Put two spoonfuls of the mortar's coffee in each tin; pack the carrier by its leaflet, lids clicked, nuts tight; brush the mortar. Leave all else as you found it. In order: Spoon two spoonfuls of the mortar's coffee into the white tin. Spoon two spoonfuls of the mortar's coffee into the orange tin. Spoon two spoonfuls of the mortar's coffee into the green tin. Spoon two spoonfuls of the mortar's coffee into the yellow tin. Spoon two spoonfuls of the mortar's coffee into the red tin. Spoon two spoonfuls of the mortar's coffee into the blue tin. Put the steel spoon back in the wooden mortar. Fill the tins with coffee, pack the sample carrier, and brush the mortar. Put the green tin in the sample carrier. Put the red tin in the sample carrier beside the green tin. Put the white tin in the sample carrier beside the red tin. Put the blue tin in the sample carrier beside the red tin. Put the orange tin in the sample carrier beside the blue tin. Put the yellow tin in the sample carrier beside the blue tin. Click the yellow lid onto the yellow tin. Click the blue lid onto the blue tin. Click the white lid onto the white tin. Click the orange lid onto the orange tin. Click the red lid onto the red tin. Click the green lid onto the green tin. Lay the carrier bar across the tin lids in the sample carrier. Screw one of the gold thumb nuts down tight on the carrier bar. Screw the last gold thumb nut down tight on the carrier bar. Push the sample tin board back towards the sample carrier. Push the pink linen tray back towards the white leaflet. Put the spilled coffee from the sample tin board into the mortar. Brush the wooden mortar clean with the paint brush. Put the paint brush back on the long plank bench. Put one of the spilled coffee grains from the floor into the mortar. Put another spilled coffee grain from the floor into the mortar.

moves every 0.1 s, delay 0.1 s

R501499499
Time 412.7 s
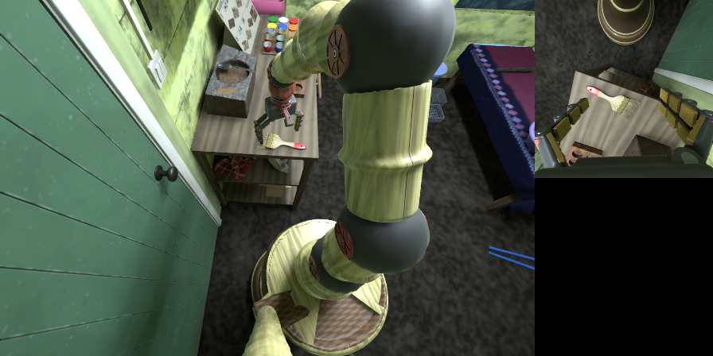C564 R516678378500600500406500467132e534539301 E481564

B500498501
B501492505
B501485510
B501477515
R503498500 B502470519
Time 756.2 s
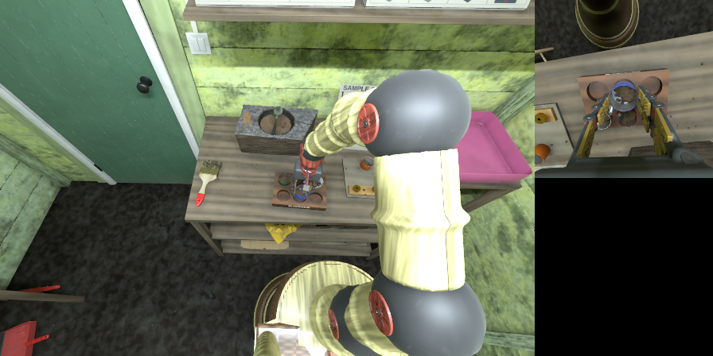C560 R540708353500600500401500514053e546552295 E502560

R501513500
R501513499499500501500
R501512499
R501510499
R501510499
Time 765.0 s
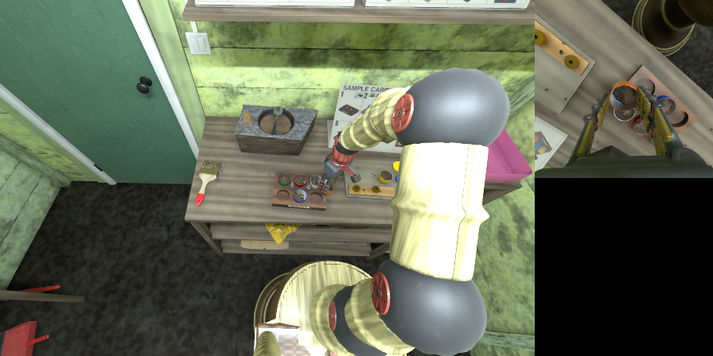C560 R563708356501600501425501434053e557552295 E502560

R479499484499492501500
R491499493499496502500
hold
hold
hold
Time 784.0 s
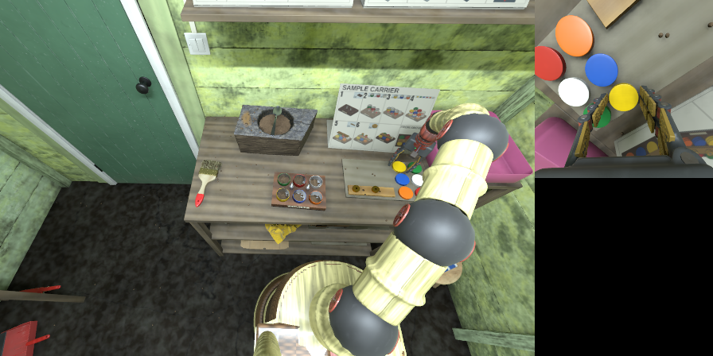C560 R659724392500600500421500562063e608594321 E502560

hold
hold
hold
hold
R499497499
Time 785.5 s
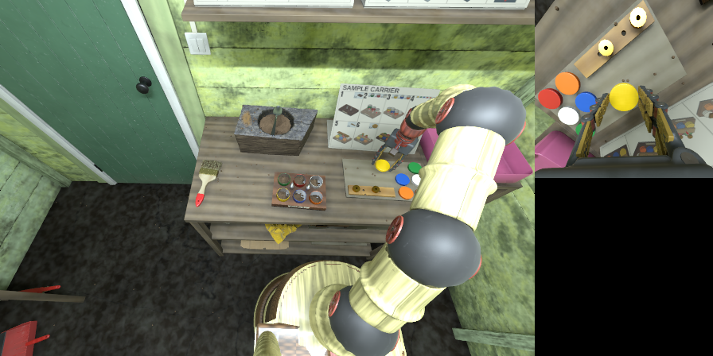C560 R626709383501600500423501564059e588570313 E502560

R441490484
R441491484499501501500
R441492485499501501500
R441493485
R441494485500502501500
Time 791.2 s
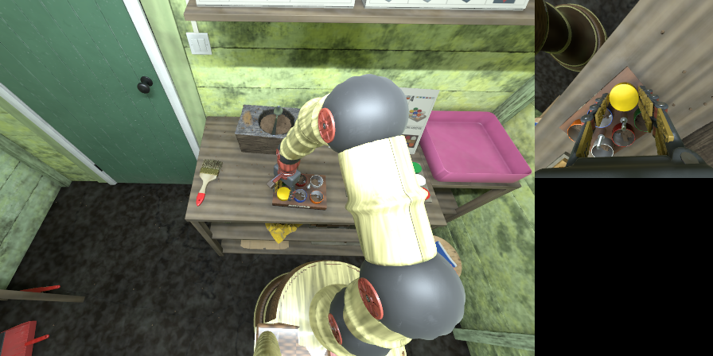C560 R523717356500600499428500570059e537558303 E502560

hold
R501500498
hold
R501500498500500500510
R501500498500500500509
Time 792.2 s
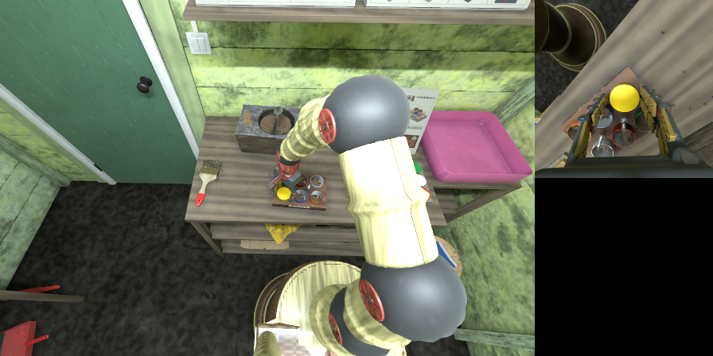C560 R523717355500600500428500570068e537558302 E502560

R501491499
R502483500
R505475500
R511472500
R529474504500501500500
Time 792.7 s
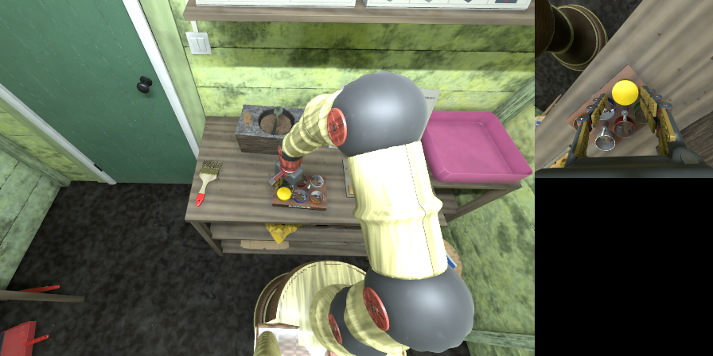C560 R525708355500600500428500570068e540553296 E502560

R547480507500502500500
R559490509500502500500
R563498509500502500500
R563502509500502499500
R562502509500502499500
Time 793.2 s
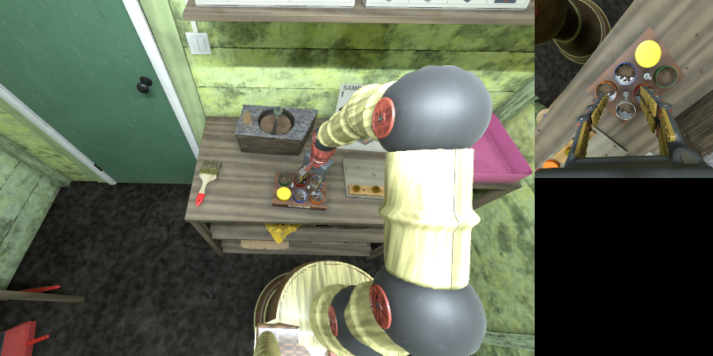C560 R552704359498600500431499572068e551551295 E502560

R563501509500502499500
R564501509500502498500
R564501509500502498500
R563502509500502499500
R563502509500502499500
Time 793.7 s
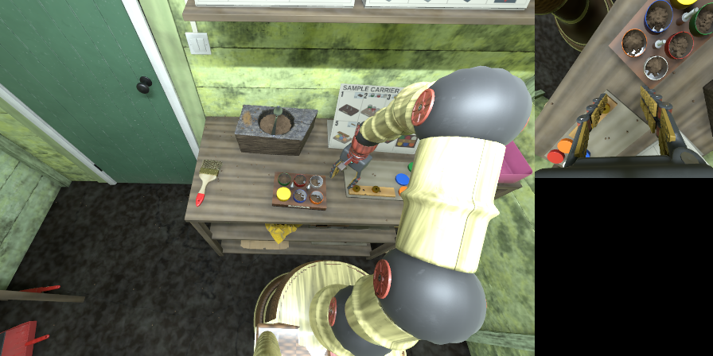C560 R589705365498600500434499575068e570555300 E502560

R563502509500503498500
R563501510
R562501509500502499500
R562502509501502499500
R563502509501502499500
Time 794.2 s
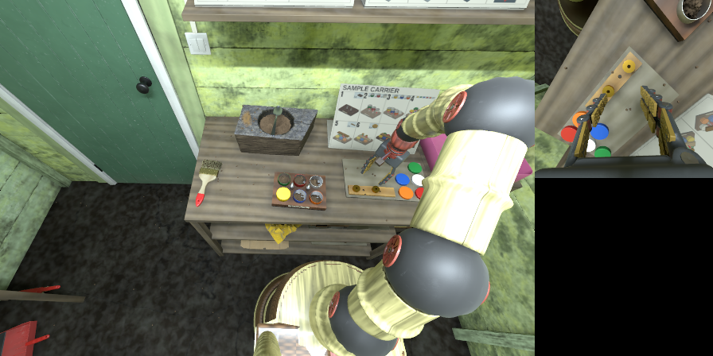C560 R623706369498600500437499578068e587563304 E502560

R562501509500502498500
R561502510500502498500
R555508509500502499500
R548513507
R533514505501501498500
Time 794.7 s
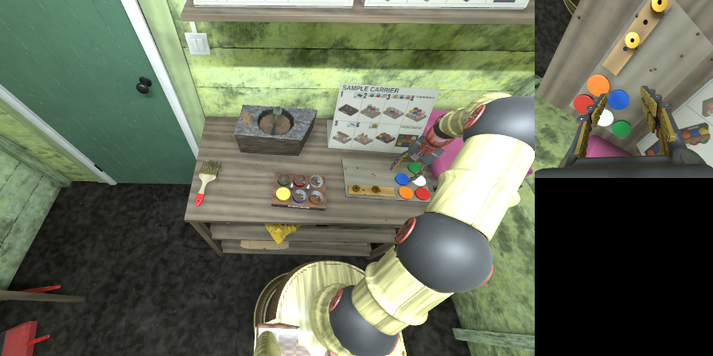C560 R654710374498600499439499580068e603576309 E502560

R517512502501501498500
R505506501
R501501500
hold
hold
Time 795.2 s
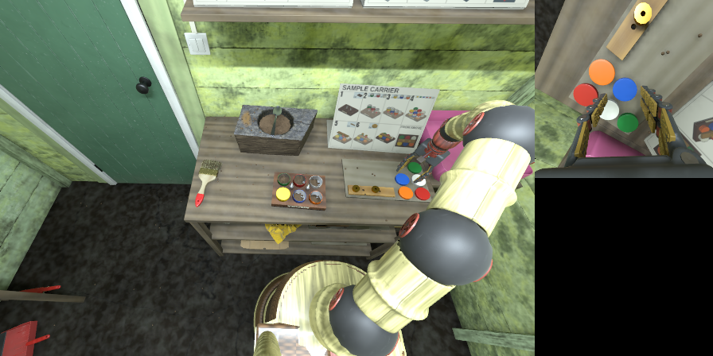C560 R659714375500600500440500580068e606579311 E502560

hold
hold
R497498499
R497498499
hold
hold
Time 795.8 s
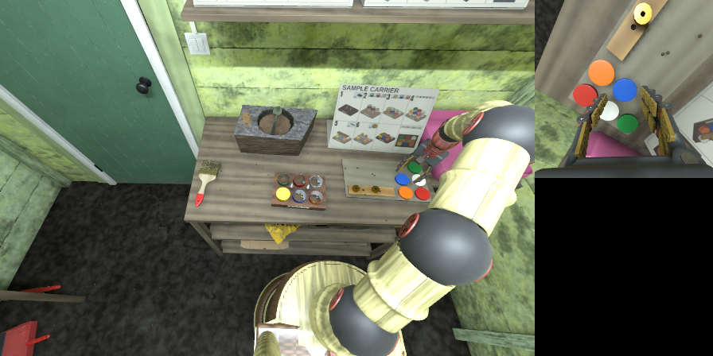C560 R658714375500600500440500580068e606579311 E502560

R498504499
R497510499
R497515499
R498516500
R498515499
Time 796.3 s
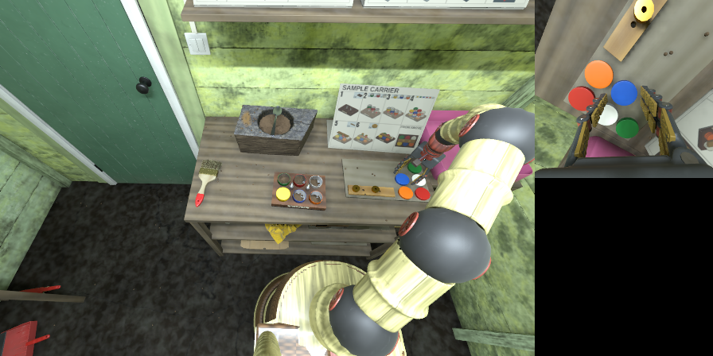C560 R658720375500600500440500580068e607582312 E502560

R498511499
hold
R499499499
hold
hold
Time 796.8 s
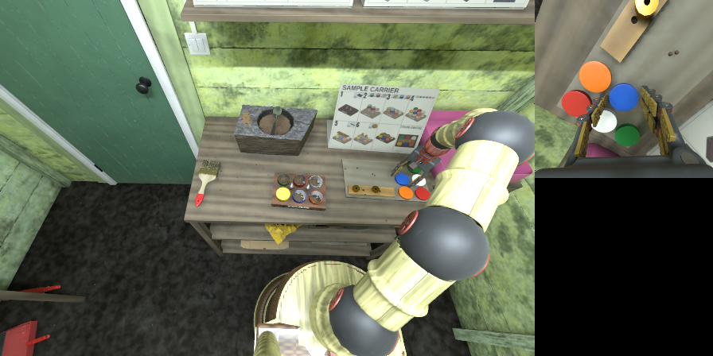C560 R658724375500600500440500580068e608585313 E502560

R499498499500500500477
hold
hold
hold
hold
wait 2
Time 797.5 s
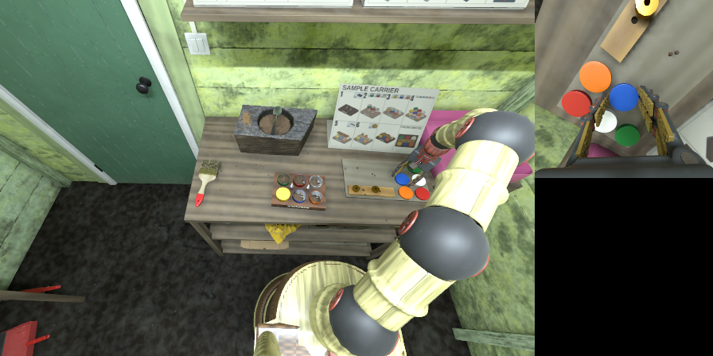C560 R658724375500600500440500580060e608585313 E502560

hold
R499497499
R499490499
R498482499
R491475497500502500500
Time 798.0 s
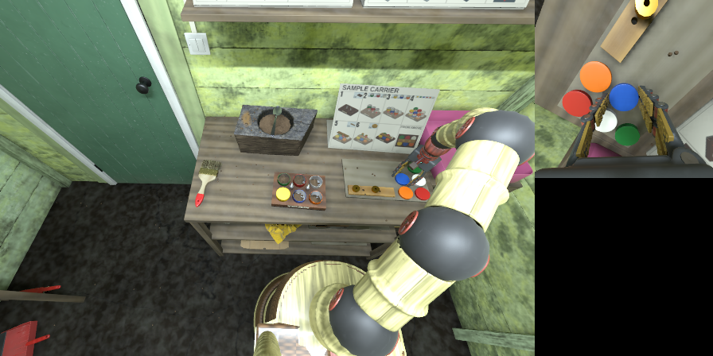C560 R657723375500600500440500580059e607584313 E502560

R480473495500504500500
R462476492500507500500
R446483488499509500500
R439487486499511501500
R439487487499511501500
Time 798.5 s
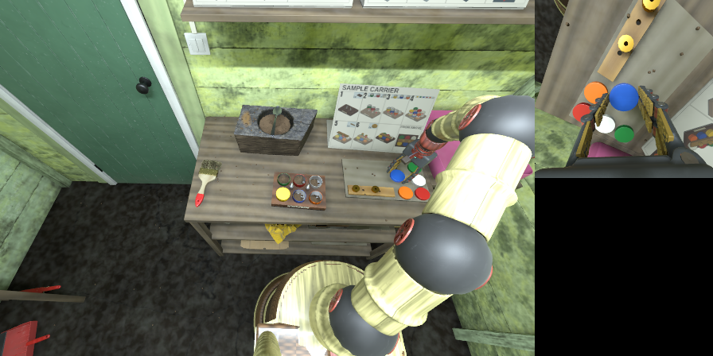C560 R642712372501600500448500586059e596571308 E502560

R440487487500511501500
R440488487500511501500
R440490486499512502500
R439491487499512502500
R439494487500511501500
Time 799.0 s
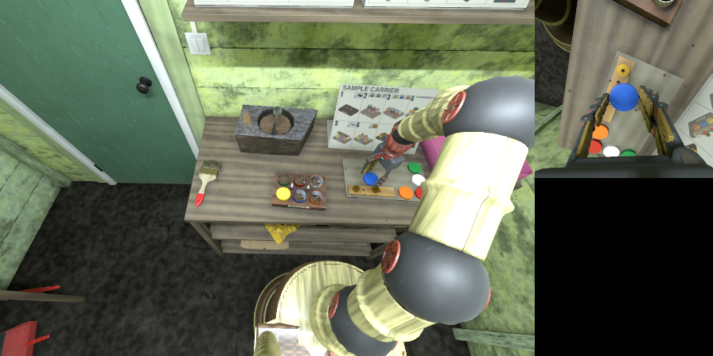C560 R607705365501600500470500595059e576557300 E502560

R439495487500511501500
R439496486500511501500
R439498486500511501500
R439499487499512502500
R439499488499512502500
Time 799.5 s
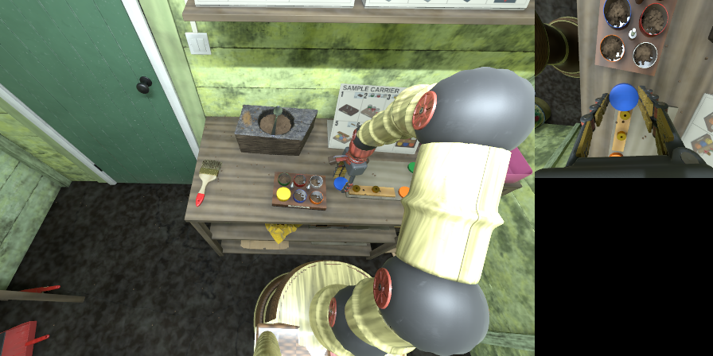C560 R574704358501600500491500600059e560551295 E502560

R442500488500511501500
R448500488500509501500
R462500490500507502500
R477499495500505502500
R491499498
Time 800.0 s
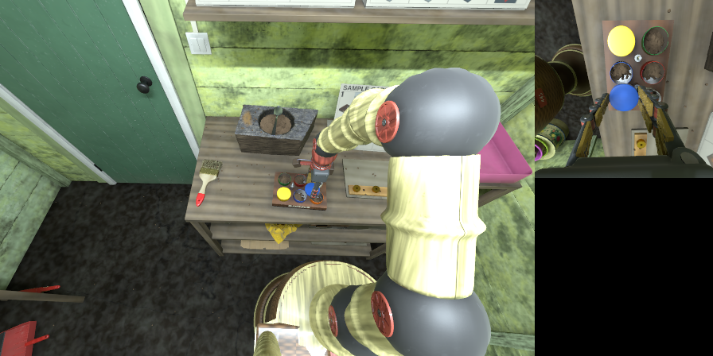C560 R548704353501600500508500600059e550549292 E502560

R498499500
hold
hold
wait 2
R502498499
hold
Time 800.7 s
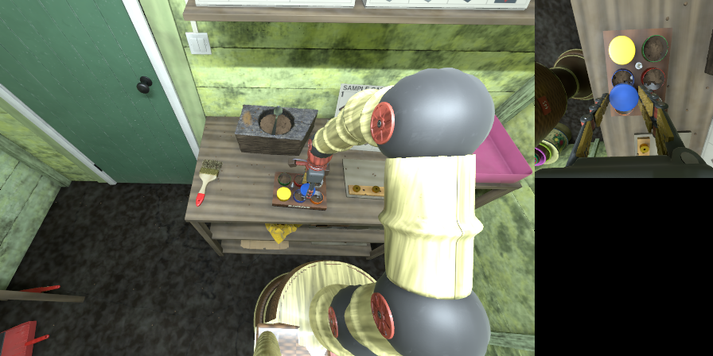C560 R546704353500600500509500600059e549550292 E502560

hold
hold
R495501498501500505500
R489504498501500510500
R490511498501500511500
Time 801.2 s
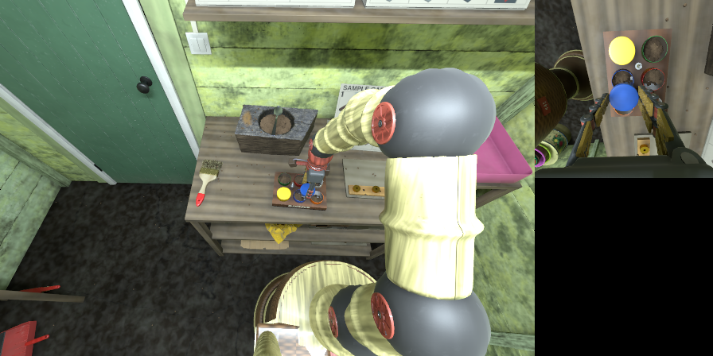C560 R545705353495600500509500600059e551550292 E502560

R495517499501500509500
R499518499501500506500
R500513500
R500508498
R500504499
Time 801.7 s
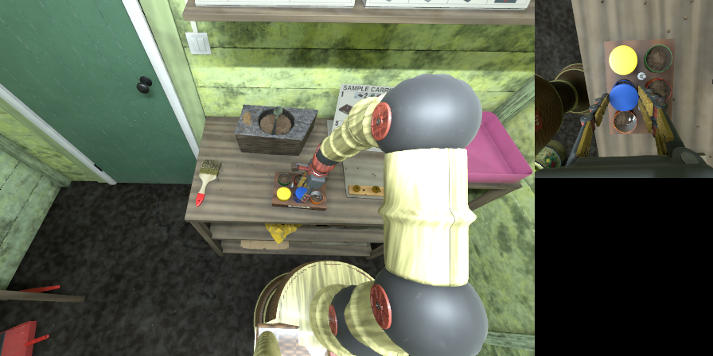C560 R542714353484599501509500600059e552555297 E502560

R498502500
R497500500
R497499499500500499500
R498499497500500498500
R498500498499500495500
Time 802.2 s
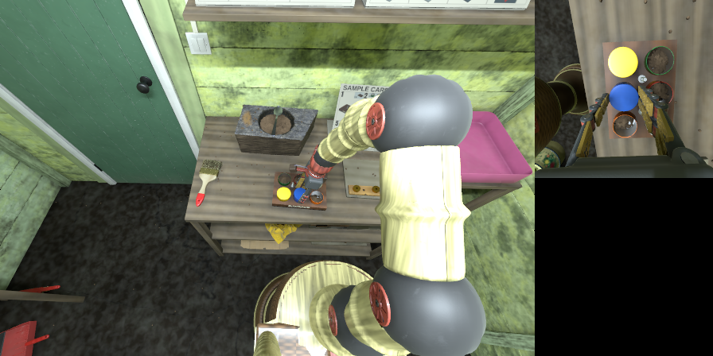C560 R540715353485599501509500600059e551556298 E502560

R498501499499500491500
R499502499499500490500
R500501499499500492500
R501500499500500496500
R501499499
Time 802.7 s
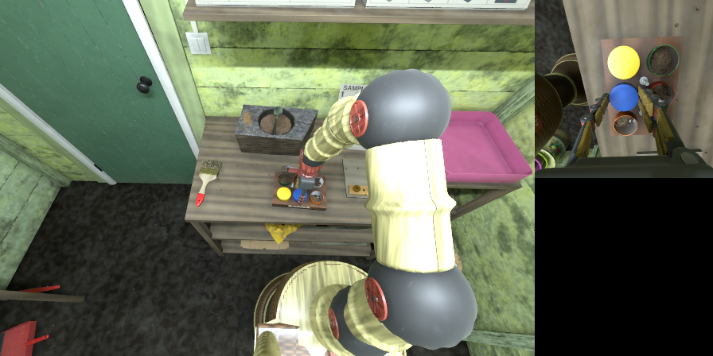C560 R540716353499600500509500600059e546556300 E502560

hold
hold
R501502499
R501506499
R502508499
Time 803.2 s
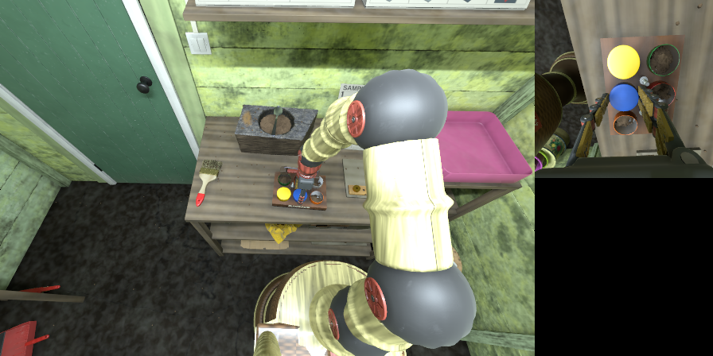C560 R540717353500600500509500600059e545556301 E502560

R502510498
R502511498
hold
hold
hold
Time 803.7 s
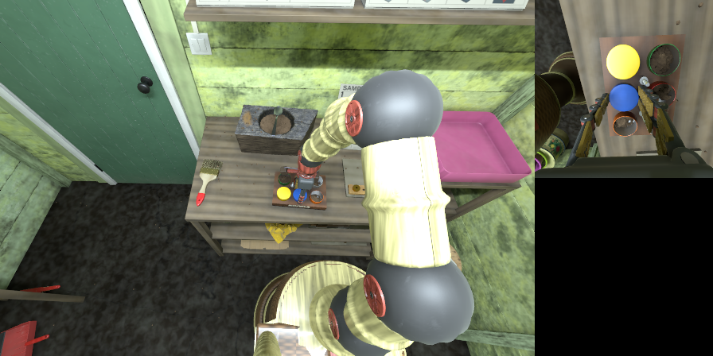C560 R540717355500600501509499600059e546557303 E502560

hold
R502504498
R502500498
R501499498
R501499497
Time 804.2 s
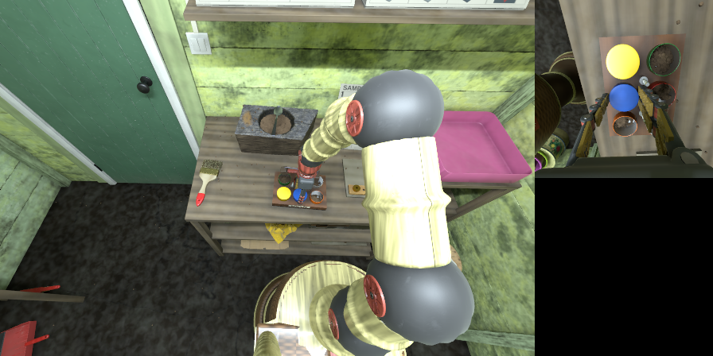C560 R540717354500600500509500600059e546556302 E502560

hold
hold
hold
R501499499499500500510
R501499499499500500509
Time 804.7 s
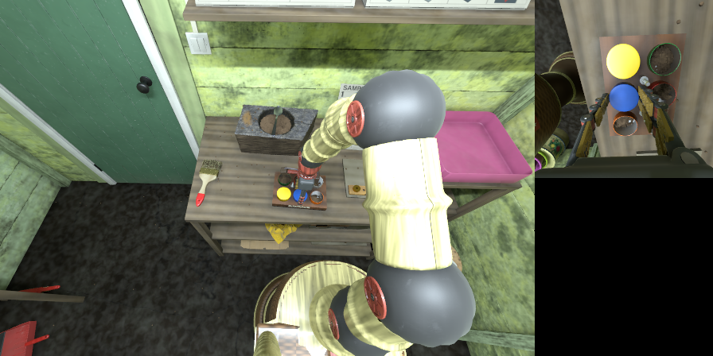C560 R540717353500600501509499600059e546556301 E502560

hold
R501499498
hold
hold
R501494500
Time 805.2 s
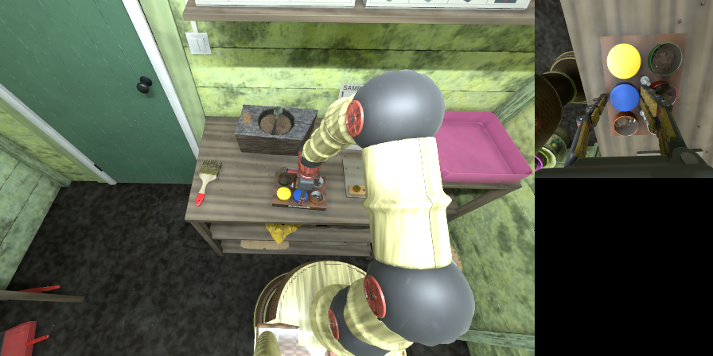C560 R540717353500600500509500600068e546556301 E502560

R501487500
R501480499
R501474499
R511472501500498500500
R530471504500493500500
